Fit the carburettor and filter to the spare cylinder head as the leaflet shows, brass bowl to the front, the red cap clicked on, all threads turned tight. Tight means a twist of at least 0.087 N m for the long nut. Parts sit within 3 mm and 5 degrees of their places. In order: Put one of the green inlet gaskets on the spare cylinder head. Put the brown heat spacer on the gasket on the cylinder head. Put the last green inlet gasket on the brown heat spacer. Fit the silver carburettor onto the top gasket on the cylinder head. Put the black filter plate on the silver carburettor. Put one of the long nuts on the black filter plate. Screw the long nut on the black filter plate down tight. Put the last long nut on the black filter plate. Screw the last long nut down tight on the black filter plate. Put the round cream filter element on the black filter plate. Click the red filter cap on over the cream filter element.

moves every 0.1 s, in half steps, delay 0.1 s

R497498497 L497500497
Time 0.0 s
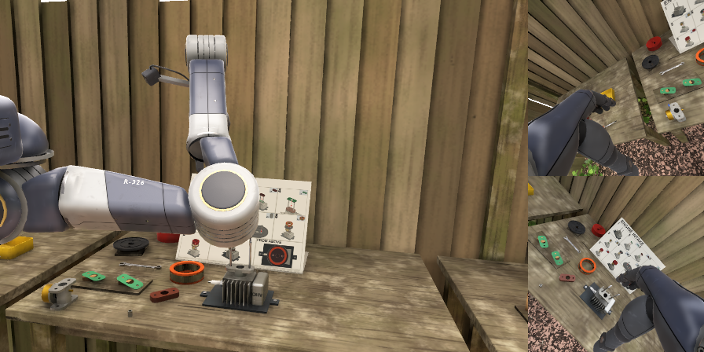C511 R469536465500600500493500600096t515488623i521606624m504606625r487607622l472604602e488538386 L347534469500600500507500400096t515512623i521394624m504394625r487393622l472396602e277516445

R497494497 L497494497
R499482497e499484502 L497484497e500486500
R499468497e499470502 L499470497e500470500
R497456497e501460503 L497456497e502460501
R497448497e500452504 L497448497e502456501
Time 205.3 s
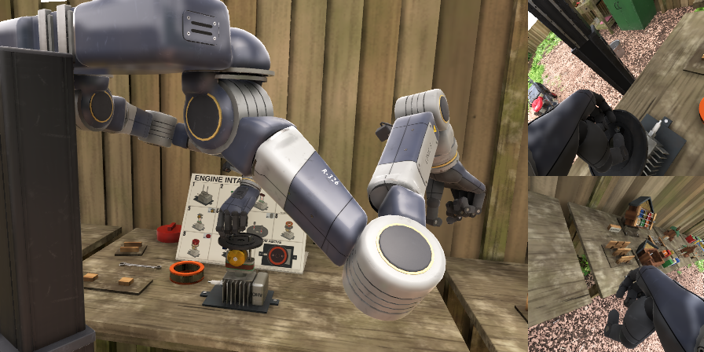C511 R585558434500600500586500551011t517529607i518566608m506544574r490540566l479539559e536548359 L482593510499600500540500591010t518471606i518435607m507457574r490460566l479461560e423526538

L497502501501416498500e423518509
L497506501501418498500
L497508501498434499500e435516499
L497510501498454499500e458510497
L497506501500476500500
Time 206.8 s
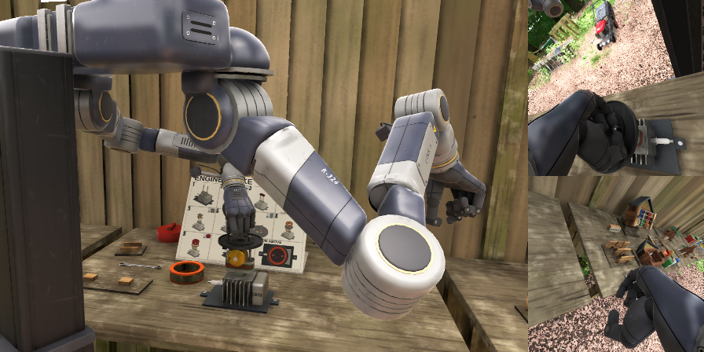C511 R585558434500600500586500551011t517529607i518566608m506544574r490540566l479539559e536547359 L482594510500600500472500596004t518470606i519444608m507457574r490460566l479461560e403530539

Li501505500
Lt500498500i500502499
Lt501489495i502509493m500500498r500499498l500499498
Lt502480489i504516486m500500497r500500497l501500497
Lt503475484i505522481m500500497l501499497
L496500498500504500500m500500497r500500497l501499497
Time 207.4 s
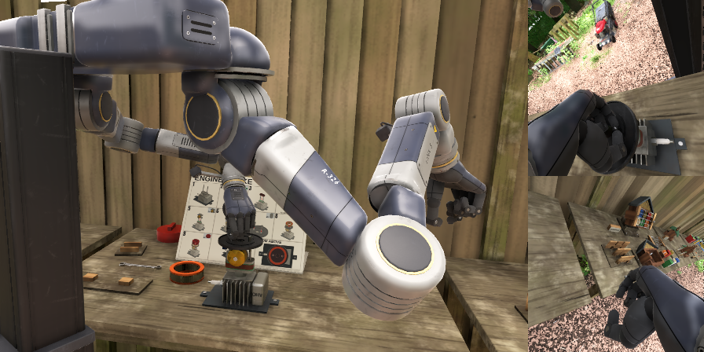C511 R585558434500600500586500551011t517529607i518566608m506544574r490540566l479539559e536547359 L482594510500600500472500596000t518466606i519446608m507457572r490460563l479461557e403530539

L496500498500524500500t503474483i506525479m500500497r500500497
L496500498500544500500m500500497l500500498
L497502497500552500500m500500497r500500497l500500498e552492500
L497502497500554500500
L497502497500556500500i506526478m500500497r500499497l500499498
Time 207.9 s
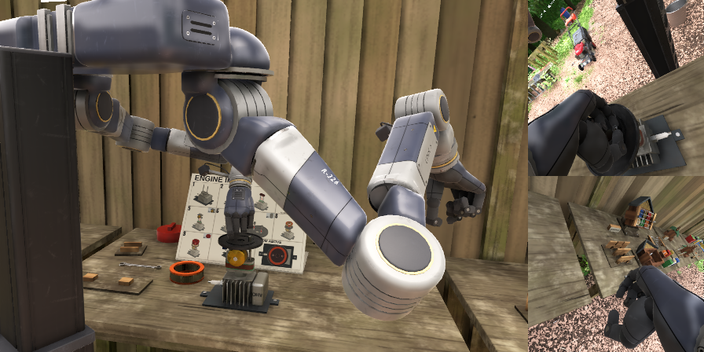C511 R585558434500600500586500551011t517529607i518566608m506544574r490540566l479539559e536548359 L482594510500600499509501600000t519465607i519445609m507457567r491460559l479460553e414529539

L496502498500556500500e557488494
L496502498500556500500m500500497r499499498l500499498
L496502498502556501500
L496502498503556499500e550486490
L496504498500552500500i507526477m500499499r500498499
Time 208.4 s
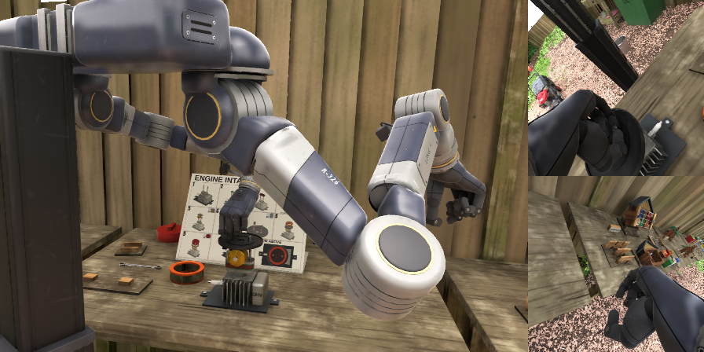C511 R585558434500600500586500551011t517529607i518566608m506544574r490540566l479539559e536548359 L482594510500600500558500582000t519465607i519445609m507457564r490459556l478459551e428526537

L496504498500532500500
L498504499500512500500
hold
hold
Lt500480487i505521484
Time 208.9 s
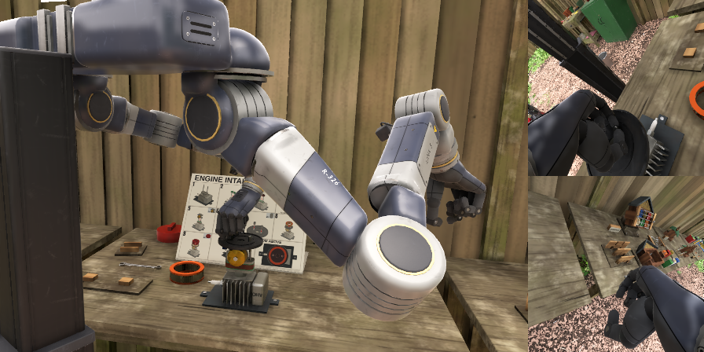C511 R585558434500600500586500551011t517529607i518566608m506544574r490540566l479539559e536548359 L482594510500600499569501573000t520466607i519445609m507456563r490457556l478459551e431525536

Lt500493496i502508495
Lt500501500i500499500
Lt500502500i500498500
L496502500t499504500i499497500
L496500500t499505500i499496500
Lt498507501i498490499m500501505r500502504l500500503
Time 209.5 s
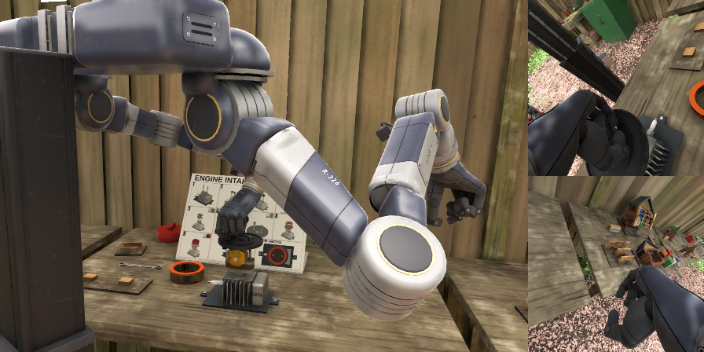C511 R585558434500600500586500551011t517529607i518566608m506544574r490540566l479539559e536548359 L482595510500600500569501573006t520470607i518442608m507456563r490457556l478459551e431525536

Lt498502500i499489499m500501507r500501504l500501503
Lm500501507r500502507l501502506
Lt499498499i500499500m499500506
L498496499i500502500r500500504l500500503
L498482499i500503500r500500502l500500502
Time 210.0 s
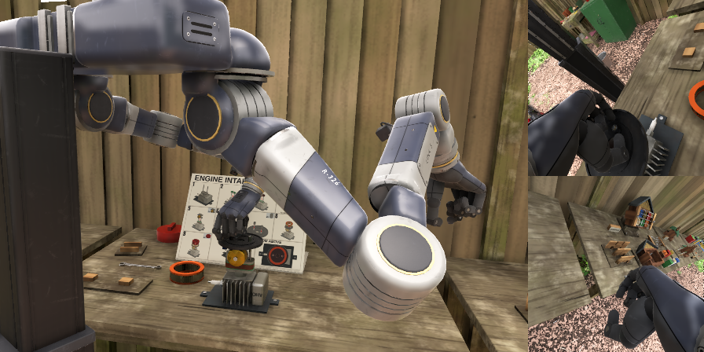C511 R585558434500600500586500551011t517529607i518566608m506544574r490540566l479539559e536548359 L482595510500600500569501572012t518472606i517432608m506457572r490460563l479461557e431525536

L495468502501496498500m500500501r500500502l500500502
L482462512500478500500e468478515
L469462522500454500500
L460468529500440500500r500500501
L456476533500434500500e401500515
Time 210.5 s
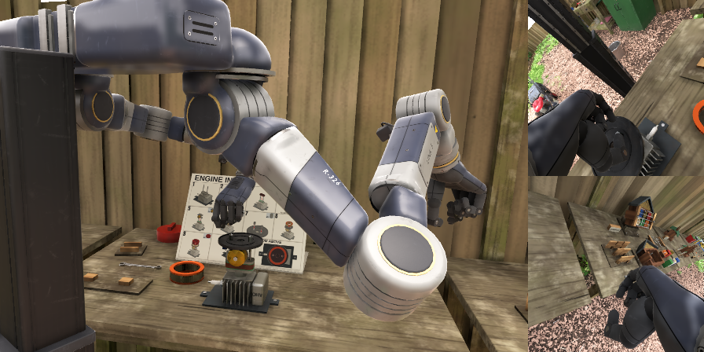C511 R585558434500600500586500551011t517529607i518566608m506544574r490540566l479539559e536548359 L477585514500600500544500590010t518471606i517434608m506457574r490459566l478461559e418522540

L457480534500430500500e399500508
L458484532498430499500e399504499
L458488532498430499500e400504491
L458494532500430500500e399500483
L456500532500430500500
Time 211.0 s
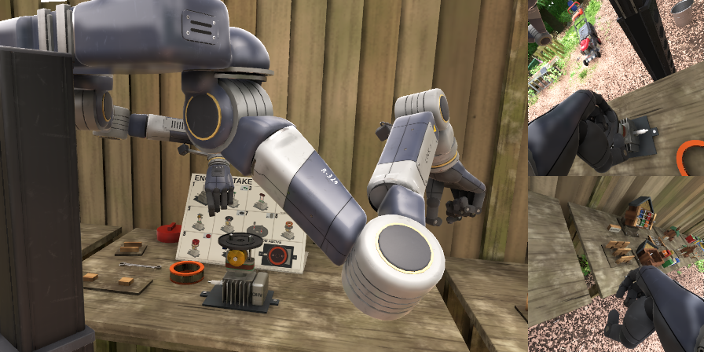C511 R585558434500600500586500551011t517529607i518566608m506544574r490540566l479539559e536548359 L466582524500600500477500597010t518471606i517434608m506457574r490459566l479460559e389522539

L456508533500432500500
L457528534500432500500e415518460
L458548532500430500500e422520454
L460566533500432500500e428532448
L461580531502434501500e440538447
